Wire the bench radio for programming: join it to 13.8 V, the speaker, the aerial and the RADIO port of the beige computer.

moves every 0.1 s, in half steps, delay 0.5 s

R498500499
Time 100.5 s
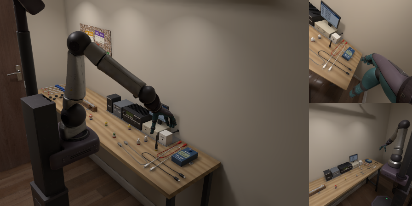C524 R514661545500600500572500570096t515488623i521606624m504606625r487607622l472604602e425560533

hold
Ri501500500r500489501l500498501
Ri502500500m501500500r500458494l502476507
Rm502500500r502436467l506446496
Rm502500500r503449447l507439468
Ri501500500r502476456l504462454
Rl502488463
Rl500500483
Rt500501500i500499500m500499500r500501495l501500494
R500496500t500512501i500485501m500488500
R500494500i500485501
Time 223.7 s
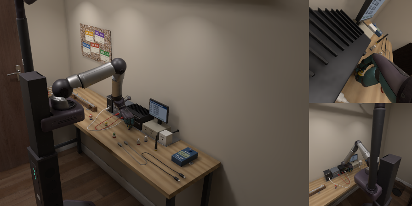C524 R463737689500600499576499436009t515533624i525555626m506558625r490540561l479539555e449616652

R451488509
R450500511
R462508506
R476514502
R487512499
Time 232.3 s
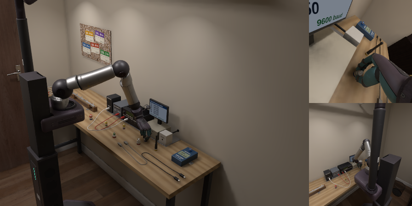C524 R494737651500600500564500423012t514532624i524558626m507561625r490540563l479540556e456612625

R488482514e497492501
R473482528t503510497r499501499l500501498e496494511
R465490538
R465500538
R474508529r500502499
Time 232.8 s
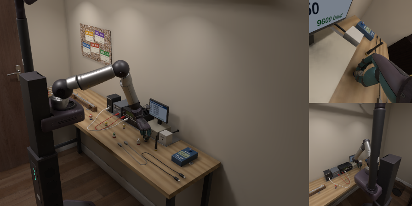C524 R494737651500600500564500423013t514532625i524558626m507561625r491540559l479540553e456612625

R483514518
R491514508
hold
R497504501
hold
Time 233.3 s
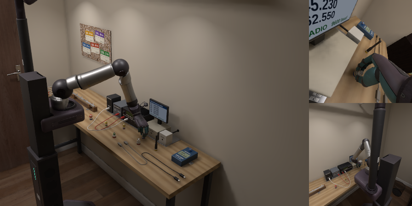C524 R489735657500600500564500423013t514532625i524558626m507561625r490541557l478542551e455611627

R498500499
hold
hold
Rt501505499i499497499m500498499
Rt500499500i500499500m500500501
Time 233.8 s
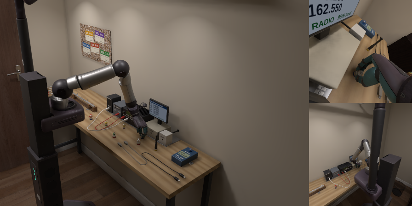C524 R488737658500600500564500423013t514532625i524558626m507561625r490543557l478542551e455613630

Rt500498500i500502500m500502500
Rt500496500i500504500m500505500
Rt501491499i501513499m500511499r500499502l500499501
Rt501491499i500513499m500510500r500499504l501497503
Rt501494500i499509500l500498505
Ri499503500r500497504
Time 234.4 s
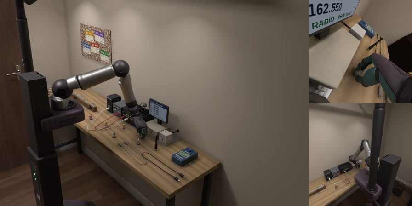C524 R488737658500600500564500423015t514531625i524559626m507561625r490543557l478542551e455613630

Rr500498504l500500502
Rl501500502
Rr500500502
Rr500500502l500500502
Rl500500502
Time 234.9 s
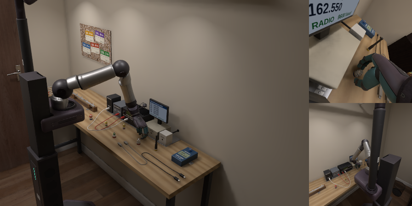C524 R488737658500600500564500423036t515521624i524573625m507572625r490541560l478539555e455613630

hold
R498490499r500501501
R498476499
R498458499
R499442497l500500501
R498444499
R498462499
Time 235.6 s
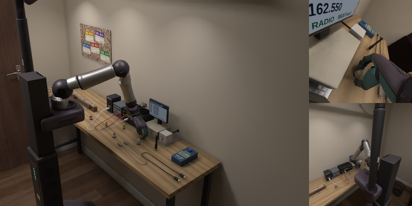C524 R488737658500600500564500423036t515521625i524572625m507573625r490539565l478539559e455613630

R498480499
hold
hold
hold
R495488488499502497500t500502500
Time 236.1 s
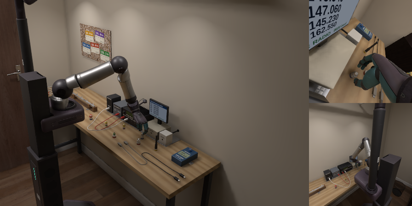C524 R488729658500600500564500423036t515521625i524572625m507573625r490540566l478539560e453607628

R489476475500506496500t500506499i500498500m500498500r500500499l501500499
R481466452501512489500t500501500i499500500m499500500r499500500l501500500
R473464434502518488500i500499500m500499500
R468476422505520487500r500500501
R467490420507520488500e489472459
R472502431508518491500e496486463
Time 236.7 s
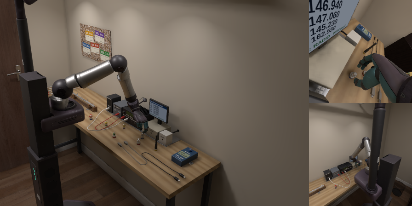C524 R488727658500600500564500423036t515521625i524572625m507573625r490540566l478539560e452605627

R479506447506514494500
R486506467
R492504482501504498500
hold
hold
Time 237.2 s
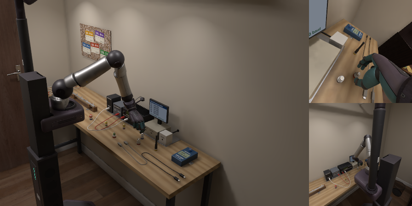C524 R483722646508600502555497417034t515523625i524571625m507572625r490540566l479539560e449597621

hold
hold
hold
R502512501497500505500t500499500i500501500m500501500
R504530505496500511500
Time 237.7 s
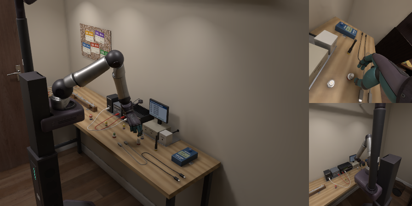C524 R481723639511599504550498413034t515523625i524571625m507571625r490540566l479539560e449596618

R509554508495500518500
R511570509494500519500t500499500
R508568507
R503554502
R500532500
R498516499500500500500
hold
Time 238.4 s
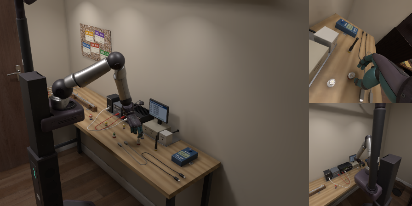C524 R482727640506600502550498413035t515522625i524572625m507572625r490540566l479539560e451600619

hold
hold
hold
Rt500506500i500495500m500495500
hold
